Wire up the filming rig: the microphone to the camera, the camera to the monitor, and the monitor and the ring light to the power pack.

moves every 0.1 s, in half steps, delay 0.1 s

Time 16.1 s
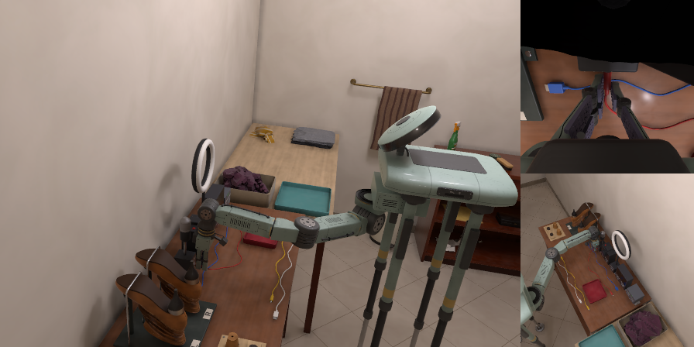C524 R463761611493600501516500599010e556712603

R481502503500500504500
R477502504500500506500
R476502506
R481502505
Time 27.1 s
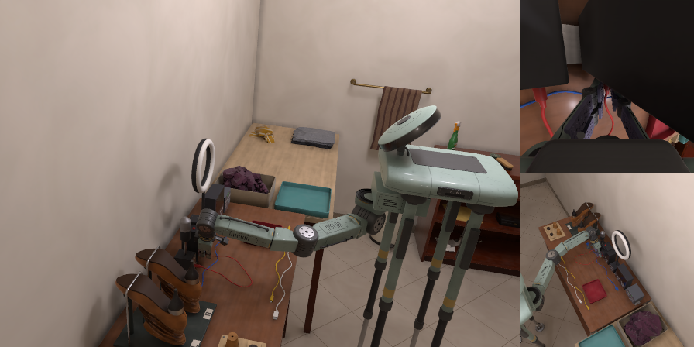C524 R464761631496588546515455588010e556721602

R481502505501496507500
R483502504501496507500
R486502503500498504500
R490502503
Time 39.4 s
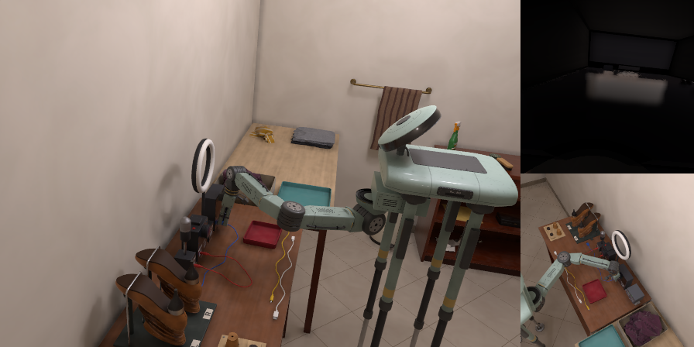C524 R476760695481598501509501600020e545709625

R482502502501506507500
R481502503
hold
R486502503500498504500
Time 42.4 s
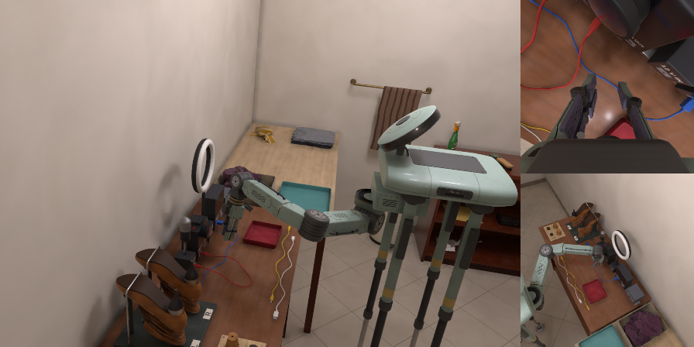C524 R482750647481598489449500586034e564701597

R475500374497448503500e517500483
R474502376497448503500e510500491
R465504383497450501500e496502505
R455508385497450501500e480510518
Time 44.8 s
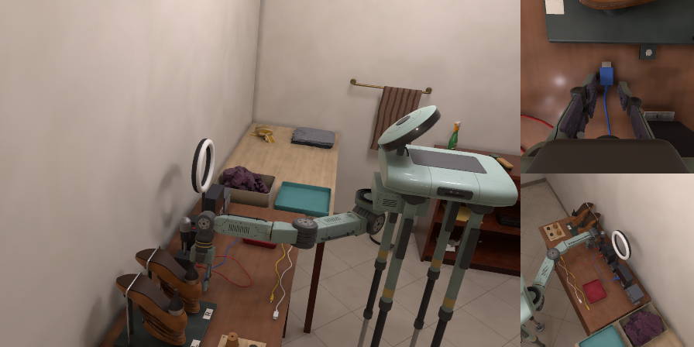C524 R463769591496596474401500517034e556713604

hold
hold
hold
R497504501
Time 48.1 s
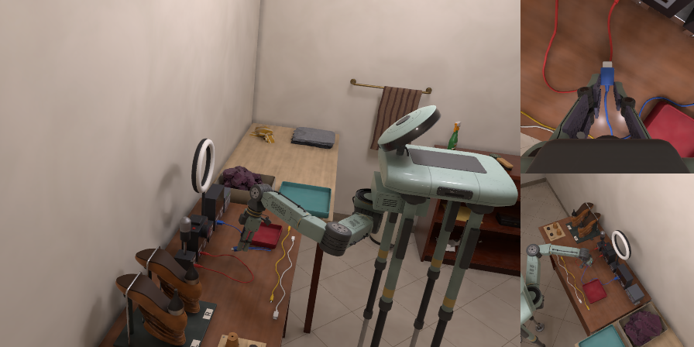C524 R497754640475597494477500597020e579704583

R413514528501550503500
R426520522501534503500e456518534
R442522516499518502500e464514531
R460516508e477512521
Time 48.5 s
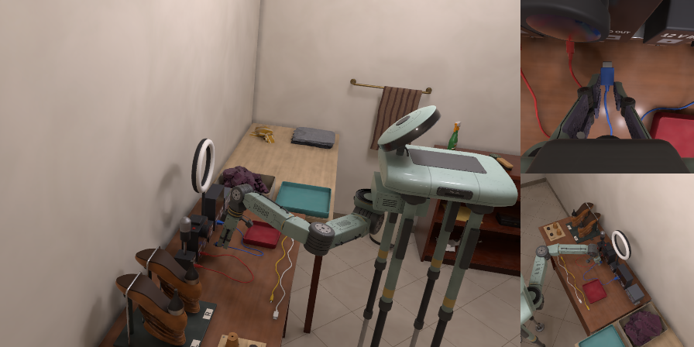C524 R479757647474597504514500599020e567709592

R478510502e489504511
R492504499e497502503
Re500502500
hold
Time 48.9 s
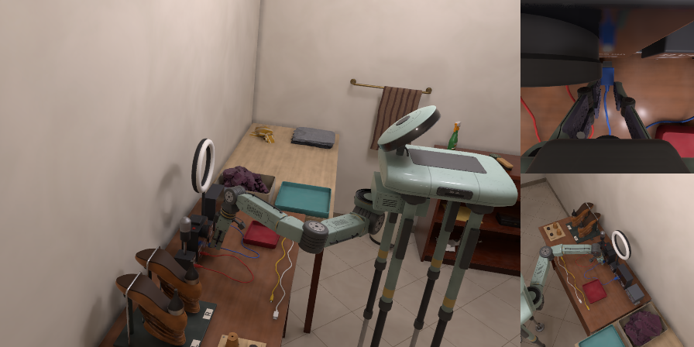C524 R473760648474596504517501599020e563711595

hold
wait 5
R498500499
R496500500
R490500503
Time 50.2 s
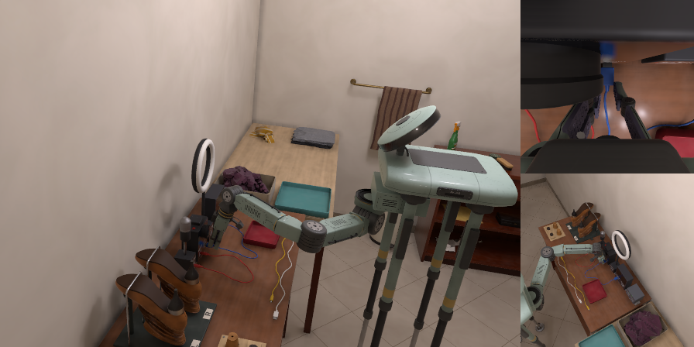C524 R471760648474596504517501599020e562711596

R496500500
R496500500501502503500
hold
hold
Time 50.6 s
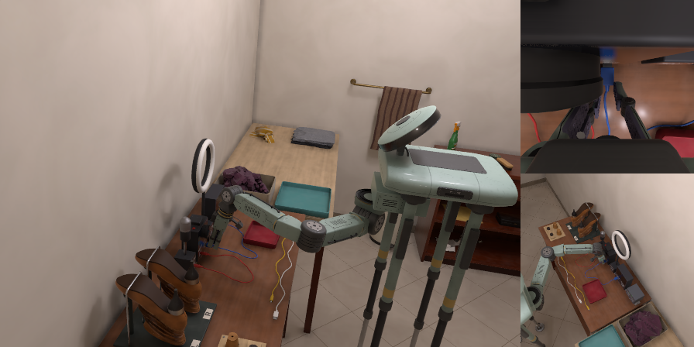C524 R471760648474596504517501599020e562711597

hold
R493500501
R488502502500500504500
R486502503
R484502502500500504500
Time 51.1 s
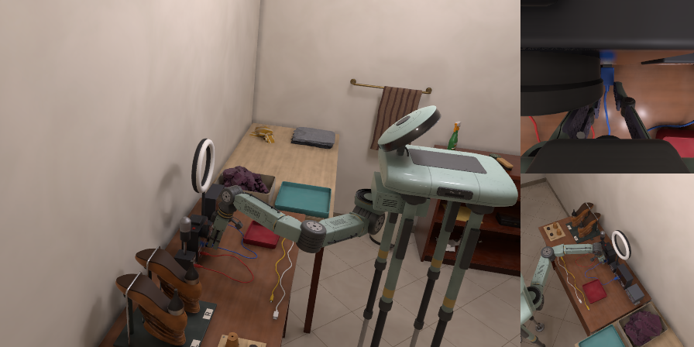C524 R470760648474596504517501598020e562712597

R481502503502500505500
R484502502
hold
R484504502500500506500
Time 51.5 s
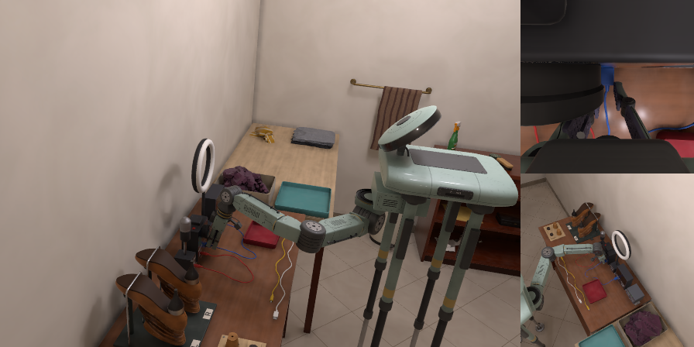C524 R469760648473596505517500598020e561712597

hold
R488502502500500504500
R493502501
R498500499499500502500
R503498499500500500500
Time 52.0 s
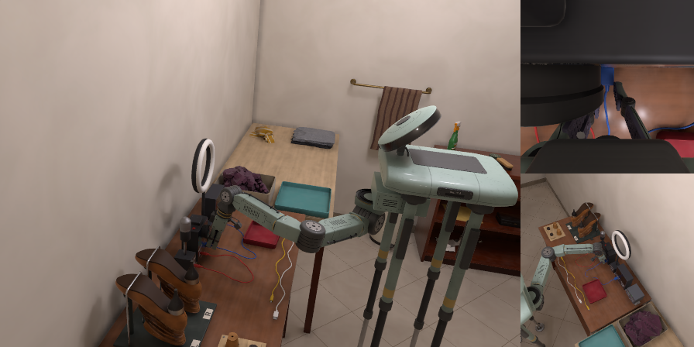C524 R469760648473596504517500598020e561712597

hold
hold
R503498499498500499511
hold
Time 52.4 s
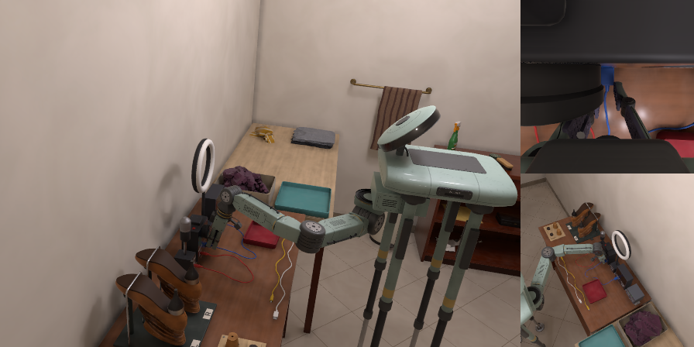C524 R469760648473596504518500598020e561712597

hold
hold
hold
hold
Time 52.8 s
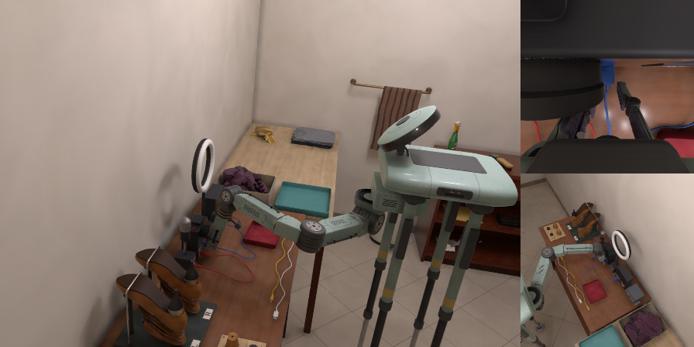C524 R470760648473596504517501598031e561712597

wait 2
R506494500
R515486500e510488491
R532474496e520480482
R549464491501502498496e533476472
R569464500501512498500
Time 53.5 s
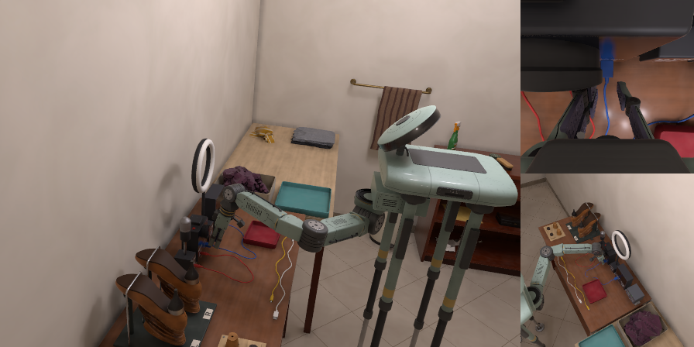C524 R473756648473596503517501598031e564709595

R585468513501524498500
R596480530501540498500
R600492542500554496500e535504471
R605498550498562495500e532508474
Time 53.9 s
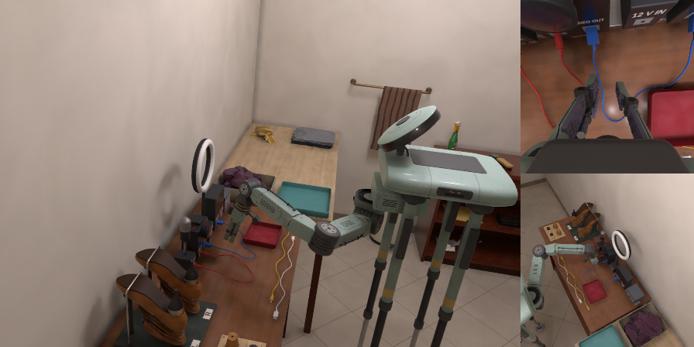C524 R490750650474596508534501594027e573708587

R606498553498564495500e523512481
R603500554500564496500e516514487
R605500555500564496500
R606502553498564495500
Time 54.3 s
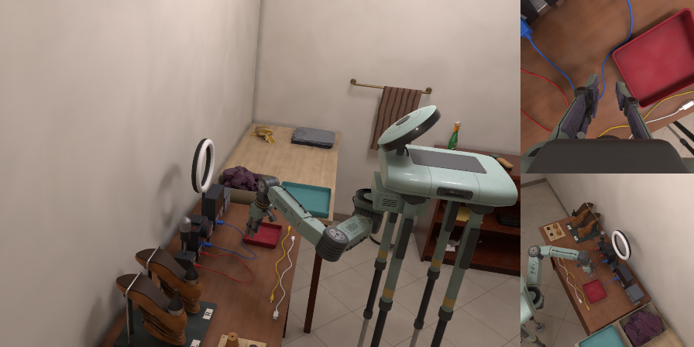C524 R510749660481597516569501573027e579709582

R606502553497566497500
R606504553497566497500e490514504
R606508553497564497500e483510510
R600514551497562497500e477510515
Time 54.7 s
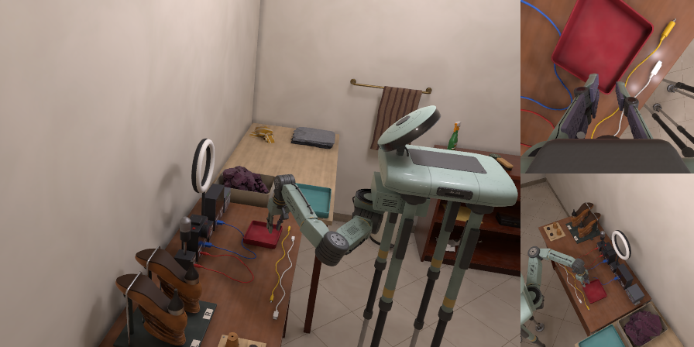C524 R536750673493598520596501528027e579713582

R588516544499556497500
R567512533499542497500
R543508522499528497500
R522504511501514498500
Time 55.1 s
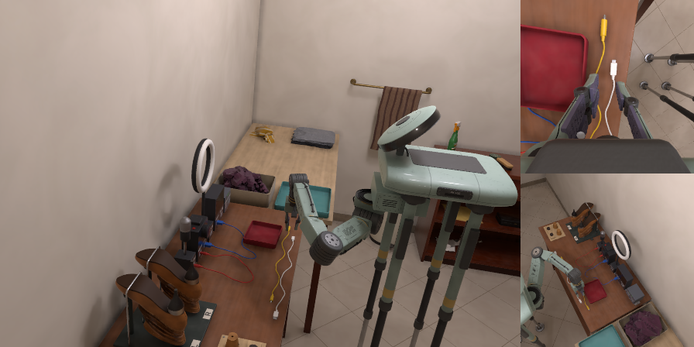C524 R555753682501598519599501488027e574715585

hold
hold
hold
R499514502500498500495
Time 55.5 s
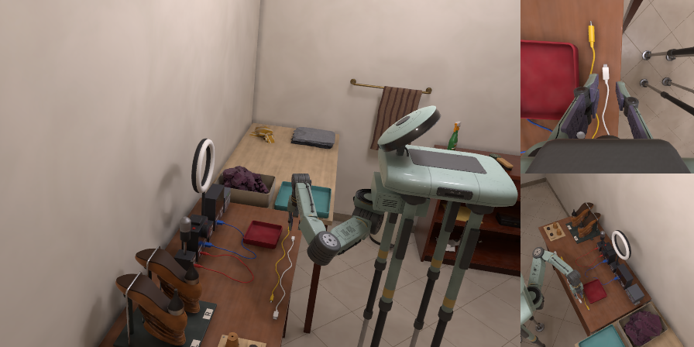C524 R557753683503598519598500482027e573716586

R497530501500494500500
R497548501500492500500
R497560501500492500500e506520496
R499556502e504520495
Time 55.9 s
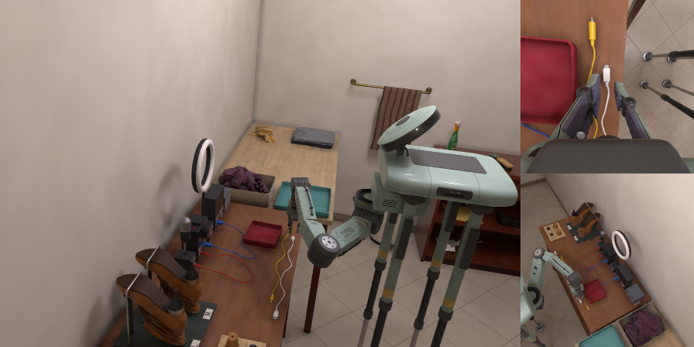C524 R557759683503598519599500486022e573719585

R500542500500498500500
R500526500
R500514500
R500506500
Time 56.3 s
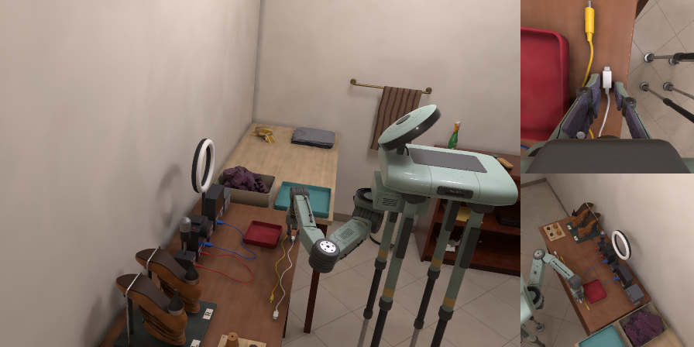C524 R557769684503598519599500488022e574723585

hold
hold
R500504500500500500478
hold
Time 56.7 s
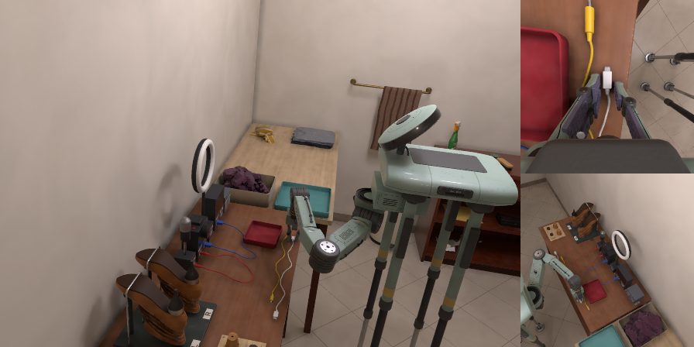C524 R557769684502598519599501488022e574724585

hold
hold
hold
hold
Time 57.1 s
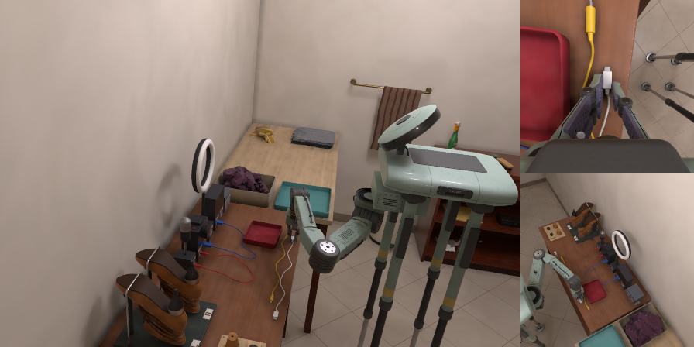C524 R557769684501598519599501488013e574724585

hold
hold
hold
hold
R503490499
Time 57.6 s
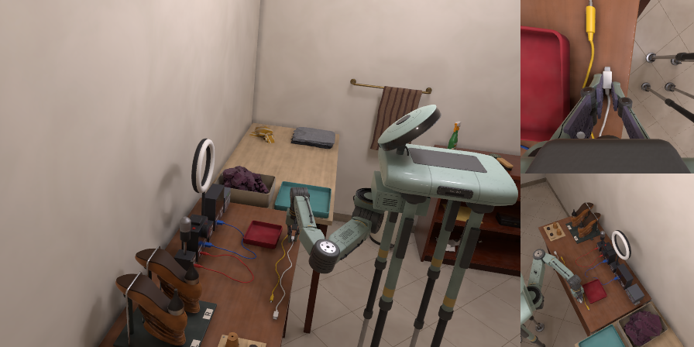C524 R557769684501598519599501488013e574724585

R502474501
R493446508501496498500
R481422516500492500500e478446522
R468406526498486499500
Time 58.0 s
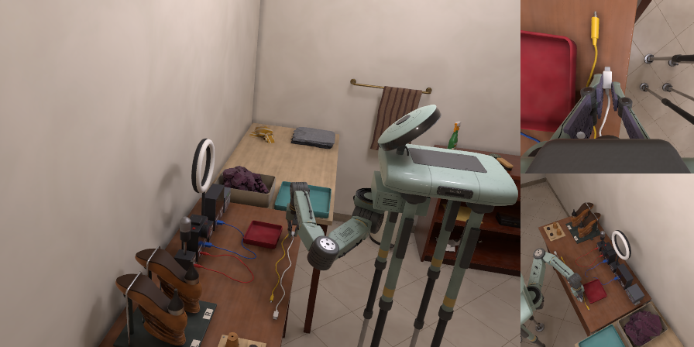C524 R556761685502598520599500490013e573721585

R455402536500478500500
R435418543500466500500
R420442544500456500500e467436549
R404466546500446500500e468442552
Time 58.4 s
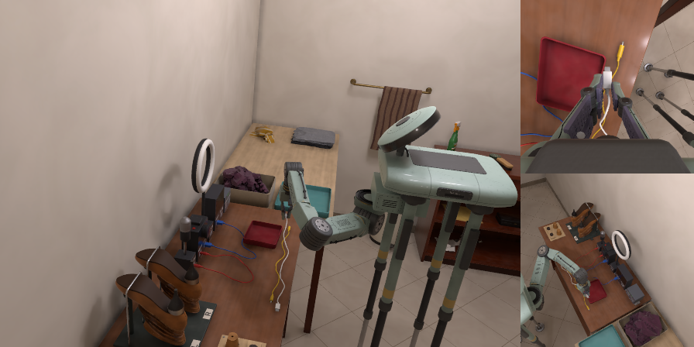C524 R544743692498598518599500510013e565707594

R394486544501438503500e470452555
R390498542500436504500
R389500542500434504500
R394512539499434502500e467476567
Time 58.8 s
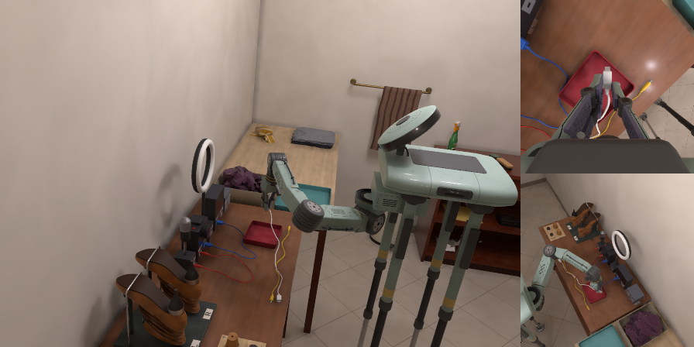C524 R522740702490598516585500552013e558696606

R400528534499432502500e470482564
R412542527500434504500e473496558
R419554524500436504500e471508555
R425558522499440502500e471516557
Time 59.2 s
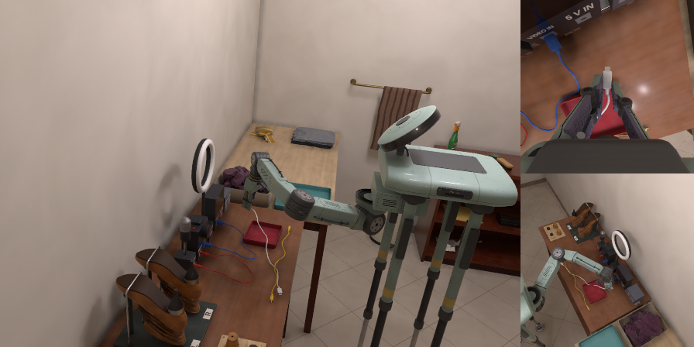C524 R502746709484598509550501586013e551693621

R425560520499448502500e473520558
R436550515499466502500
R444538510501480503500
R465522507501492503500
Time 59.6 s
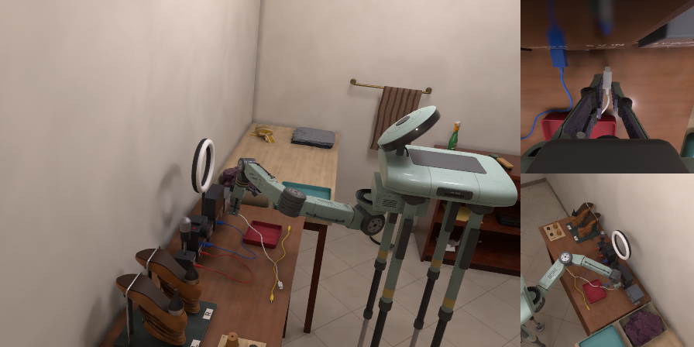C524 R486757713482598502519501598013e545698633

R480514503
R491504501
hold
R500500500
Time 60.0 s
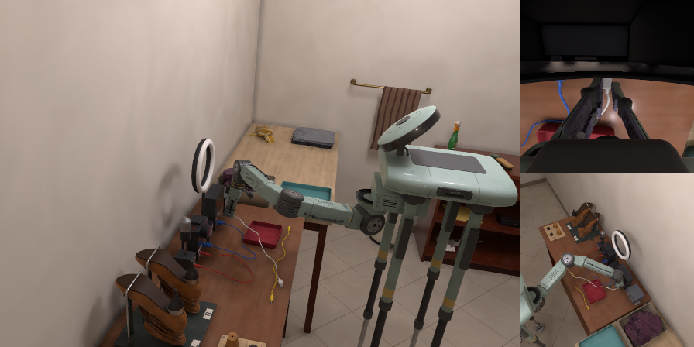C524 R482760713481598502517501598013e543700636

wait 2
R497500501
R493500501
R490500503
R488500502
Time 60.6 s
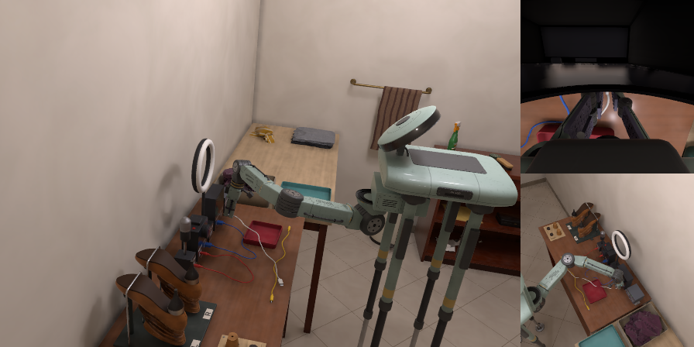C524 R481760713481598502517501598013e543701637

R488500502
R491500501
hold
hold
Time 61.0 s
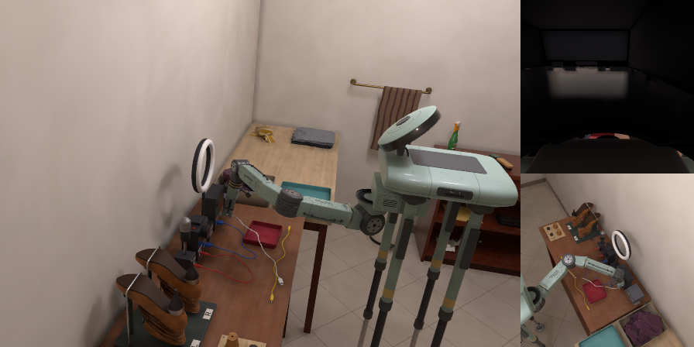C524 R480760714482598502517501598013e543701638

R490502503
R488502502
R486502503500500504500
R483504504501500507500
R483504504501500507500
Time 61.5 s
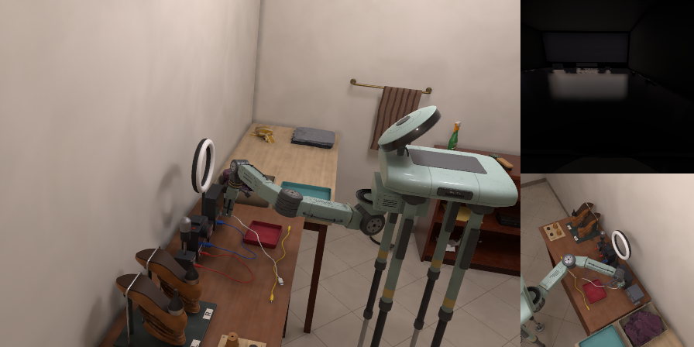C524 R479760714482598502517502598013e542701639

R481504503
hold
hold
R486502503e501496498
R490502503501500503500e503492499
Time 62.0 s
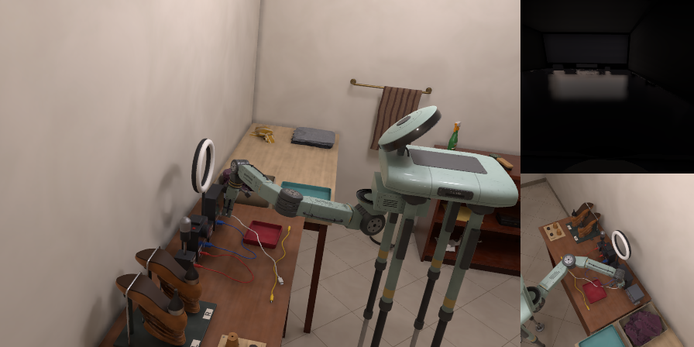C524 R479760714481598501517502599013e542701639

R497502501502500501500
R500500500
R502500501501500498500
hold
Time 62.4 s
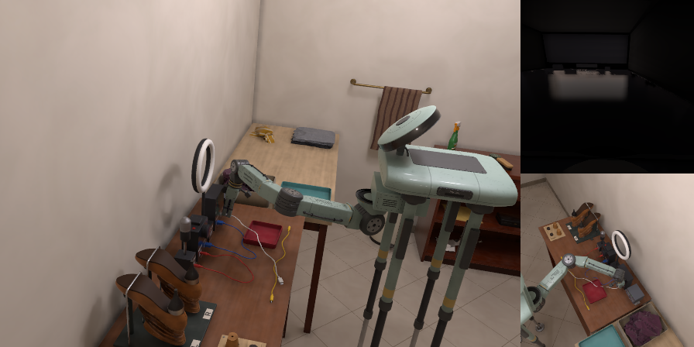C524 R479760714481598502517501599013e542700638

hold
R502500501500502500510
R502500501500502500509
hold
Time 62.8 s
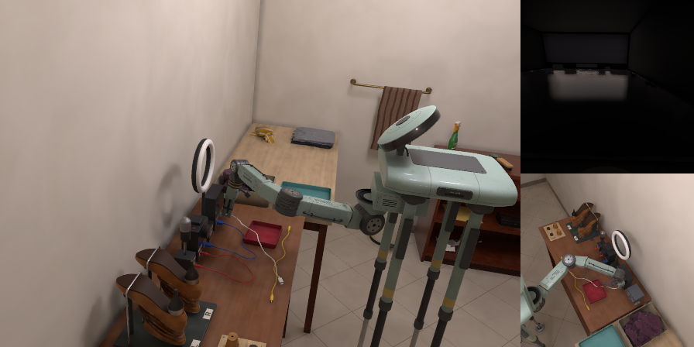C524 R479760714481598502517502598013e542700639

hold
hold
hold
R505494498
R514484497
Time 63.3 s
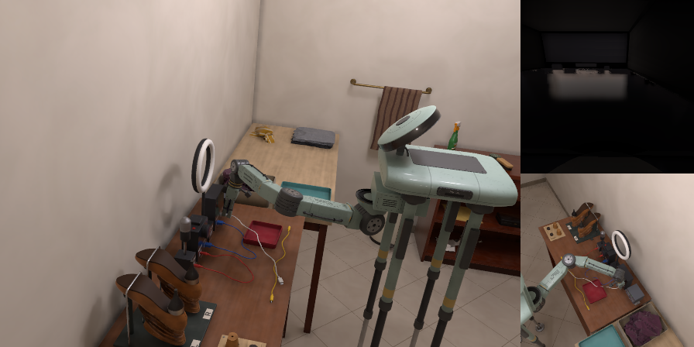C524 R480760714482598502518501598022e542700639

R533470492500498500500
R552460484500494500508
R563460461500482500500e528460446
R568470437501468498500e532474431
